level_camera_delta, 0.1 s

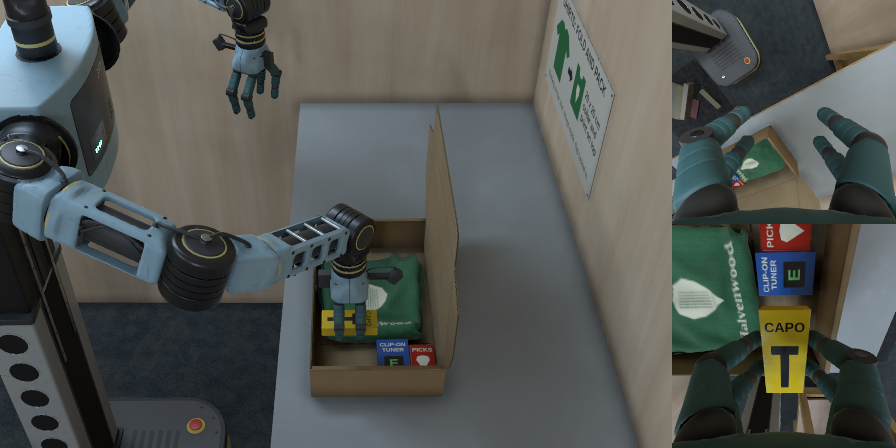R 11 1097 993, 0 100 0, 1 0 -100, 40, tips 19 -27 131, 19 29 131, -19 29 131, -19 -28 131. L -179 924 1457, 0 100 0, 50 0 86, 69, tips 18 42 131, 19 -42 131, -19 -43 131, -19 43 131. Base. Camera 1222, -1 66 75, 100 1 0

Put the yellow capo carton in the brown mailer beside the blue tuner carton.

R499516500500500500485t500505499i500490498m500490498r500509498 L499517500500500500500t500499500i500500500m500500500r500500500 B500500500
